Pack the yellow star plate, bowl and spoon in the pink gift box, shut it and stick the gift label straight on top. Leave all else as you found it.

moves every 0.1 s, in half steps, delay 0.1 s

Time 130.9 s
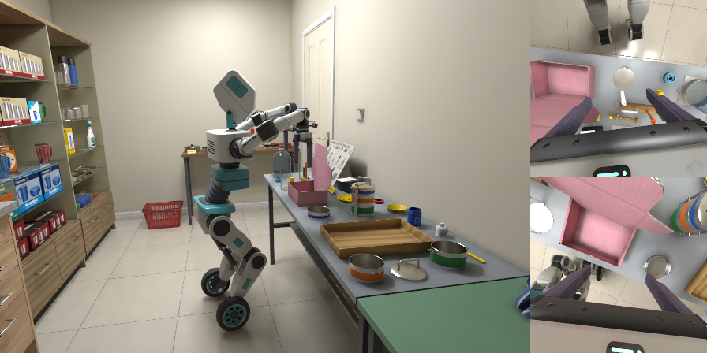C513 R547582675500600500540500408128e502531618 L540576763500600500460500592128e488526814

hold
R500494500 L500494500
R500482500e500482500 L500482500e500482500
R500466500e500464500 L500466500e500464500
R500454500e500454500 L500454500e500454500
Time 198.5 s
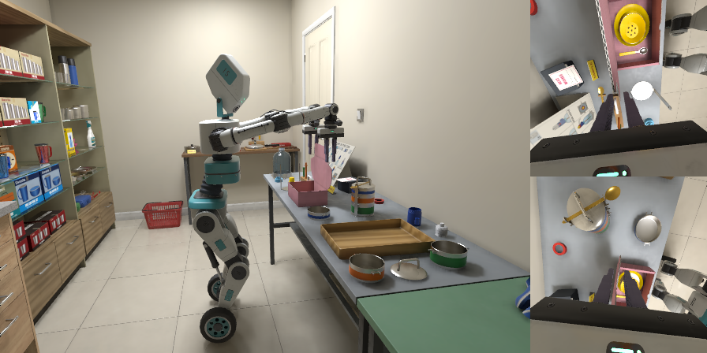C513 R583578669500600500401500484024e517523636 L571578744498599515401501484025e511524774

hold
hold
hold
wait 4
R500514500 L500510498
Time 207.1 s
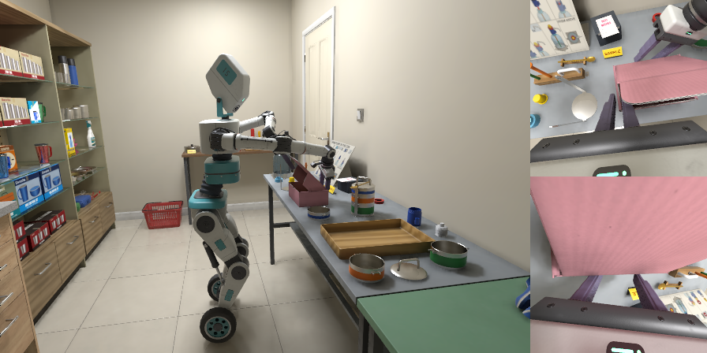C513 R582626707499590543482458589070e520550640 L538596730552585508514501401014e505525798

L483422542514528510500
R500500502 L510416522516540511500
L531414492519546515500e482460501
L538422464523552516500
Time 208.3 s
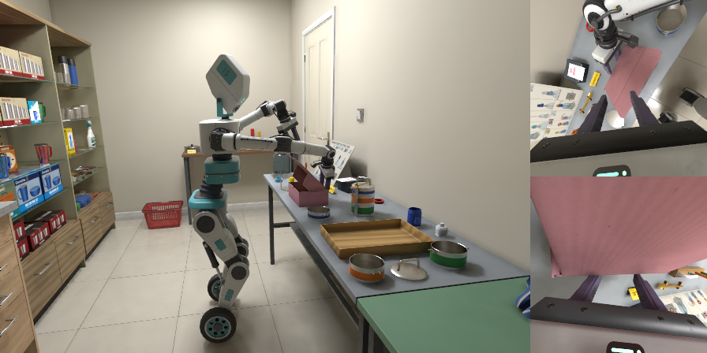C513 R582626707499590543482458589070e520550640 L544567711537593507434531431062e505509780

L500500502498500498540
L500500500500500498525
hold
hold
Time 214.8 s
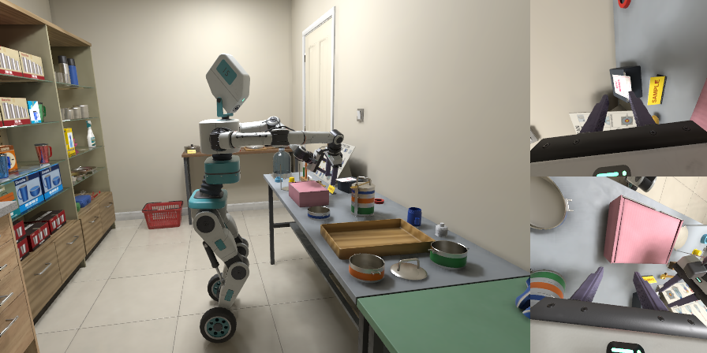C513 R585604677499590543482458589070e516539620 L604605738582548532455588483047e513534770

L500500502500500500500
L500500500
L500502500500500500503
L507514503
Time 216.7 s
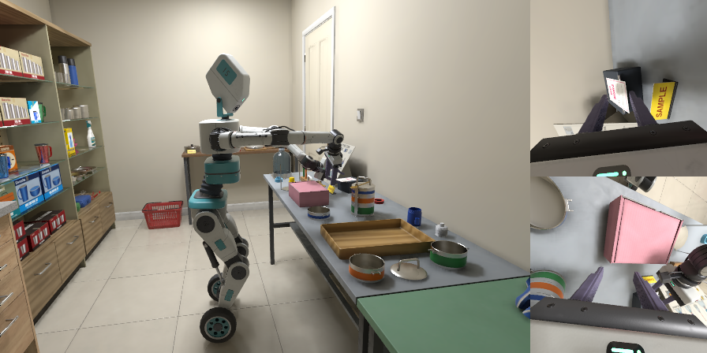C513 R585604677499590543482458589070e516539620 L616618743583547531456588483050e514547766

hold
L500500500500500500460
L500500500500500500475
hold
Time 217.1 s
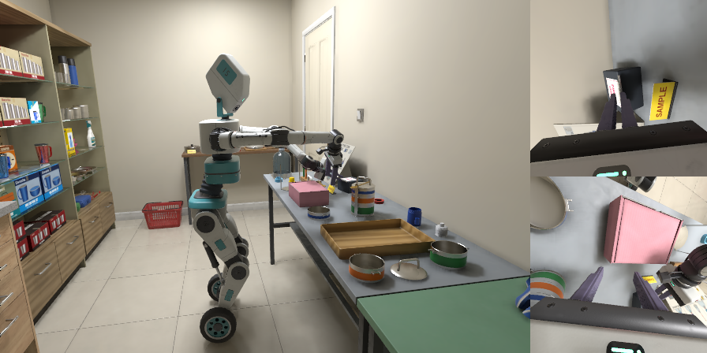C513 R585604677499590543482458589070e516539620 L616618743583547531456588483010e514547766

hold
hold
L500496500
L502486500
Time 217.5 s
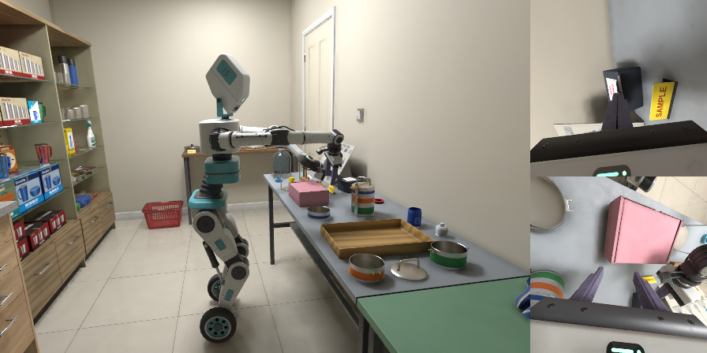C513 R585604677499590543482458589070e516539620 L616618743583547531456588483000e514547766

L502470500
L496450499
L485434497e499440514
L473420489500504500500e496426521
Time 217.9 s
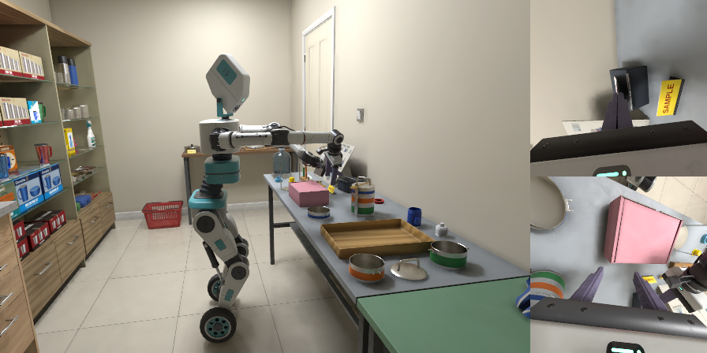C513 R585604677499590543482458589070e516539620 L615610743583547531456588483000e514543768

R498498502500498500460 L461420477500508502500e491426528
R495498507499492494460 L435444465500508502500
R492498512500482488460 L410472454498510502500
R483494519498464476500 L398492446498510502500
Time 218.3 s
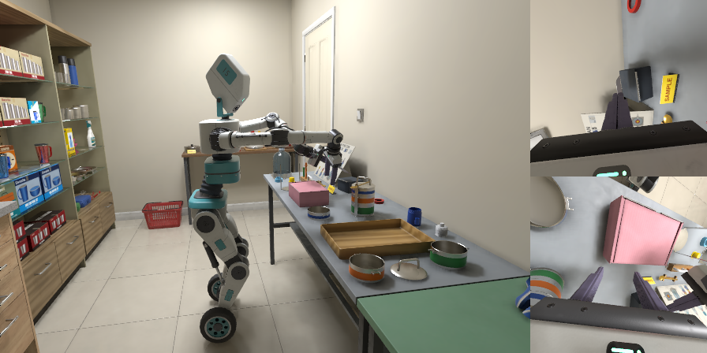C513 R584604678500591542477459588070e515539620 L604596737584548526455588486000e512527773

R475490531496448466500 L398500444500508502500
R471490540497438460460 L398504442500506502500
R471490542496436458470 L399506439500506502500e498486466
R469488542496434458500e488490478 L402508435500506502500
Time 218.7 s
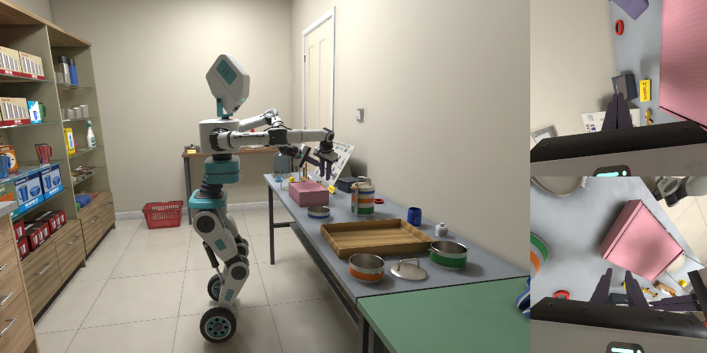C513 R579602685507591541435473571030e513538614 L581595724585549520453587488000e511522773

R467486543496434458500e488488480 L404508432500506502500
R469488540497438460500 L406506430500504502500
R472490538497442464500 L412508431500504502500
R481492528497458474500 L432506443
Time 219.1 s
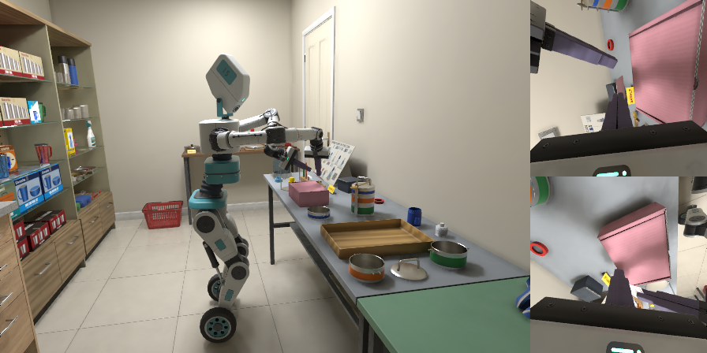C513 R572599694515589544405501532000e511536610 L561596709585549517451587491000e510521762

R487496517499474484500 L454504462500502500500
R494498509501488492500 L478502482
R498500502
hold
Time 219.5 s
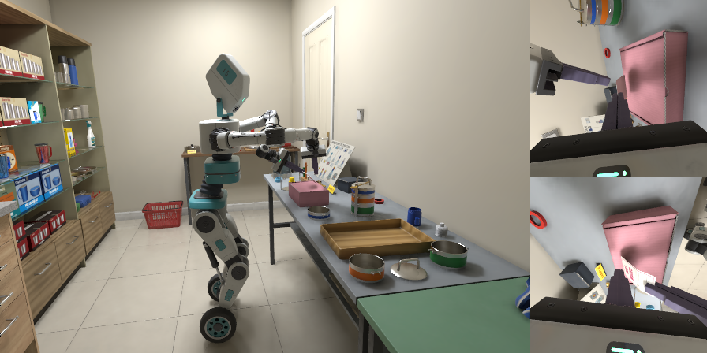C513 R569598697518587546402512515000e510536609 L552597702586549516451587491000e510523753

hold
L502516500
R500502502 L504532499
R502518512 L497544496500500498500
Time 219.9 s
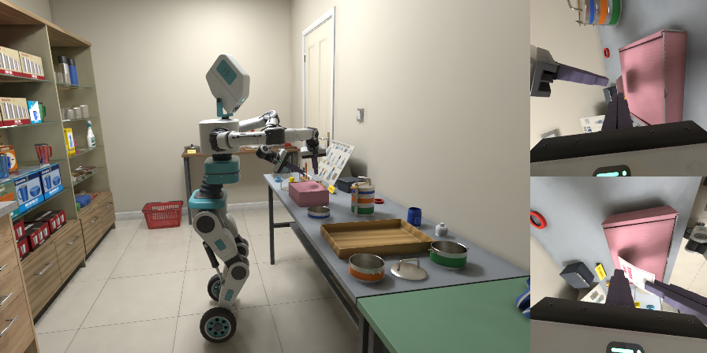C513 R569598697517587546402512515000e510536608 L553599702585550516451587491000e510524753

R503534526 L487548496501500496500
R501554540 L483548497501500496500
R503564546 L486544499499500496500
R502558534 L489538498
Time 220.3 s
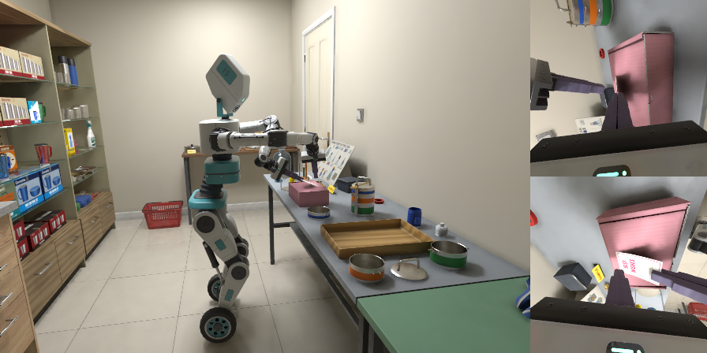C513 R570607704517587546402511515000e512539613 L550609701587547516454588492000e510531748

R501544516 L492530499
R499534506 L496516499
R500530502
R502516500 L502496500
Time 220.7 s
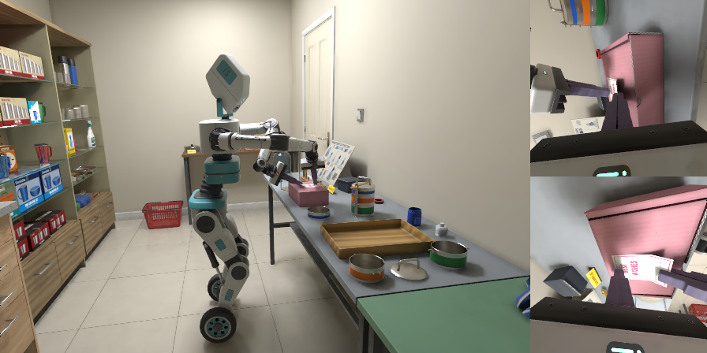C513 R570616707517587546402511515000e514545617 L549615701587547516454589491000e510536745

R500512498 L502494500500500502514
hold
L502500500500500500500
hold
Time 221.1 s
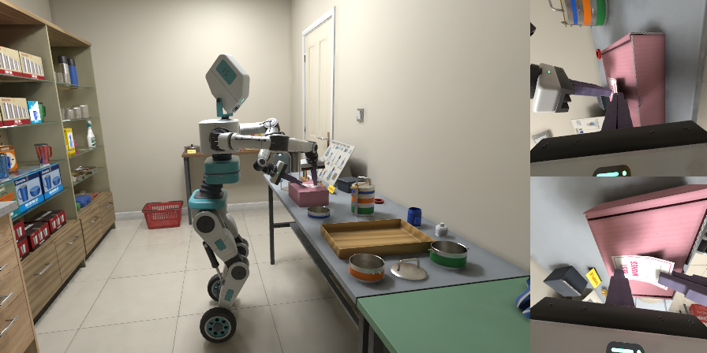C513 R570617707518587546402512515000e514545617 L549614701587547516454588491000e510535746

hold
hold
hold
hold
L484490499500500500536
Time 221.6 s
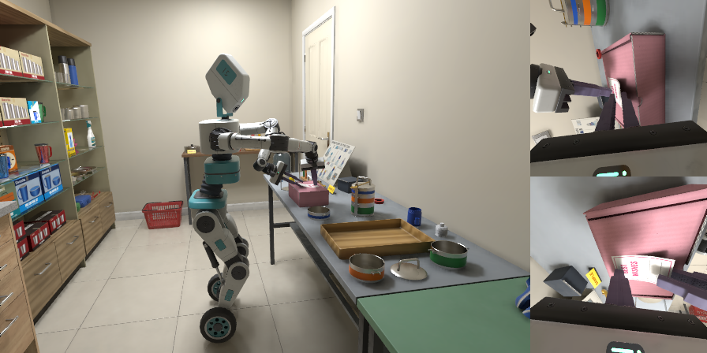C513 R570617707518587546402512515000e514545617 L549614701587547516454588491014e510535746

L468476504
L470460534
R500510498 L480448569
R498496498498498500500 L485440584
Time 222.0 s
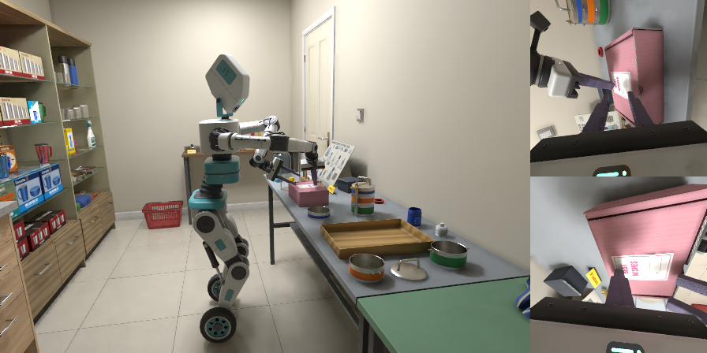C513 R570617707518587546402512515000e514545617 L543607706587547516454588492051e510532748

R491484498 L486440586
R464482492 L487448574
R441492489 L490460555
R453514490 L495480529
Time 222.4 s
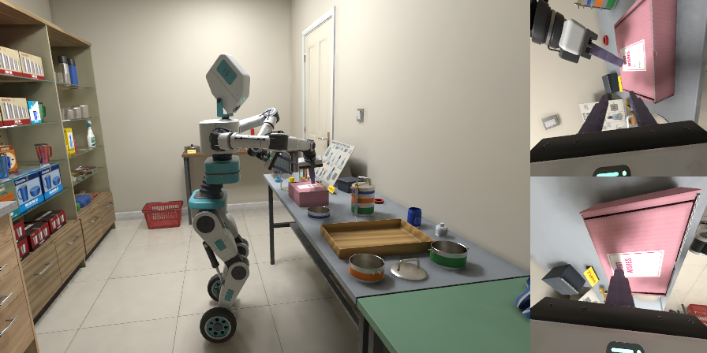C513 R565614706517587546402512514000e513544614 L540595723587547515454588491050e510520764

R479528496500500502500e497504493
R494524499 Le499494494
R498508500 L502500500
R498496498
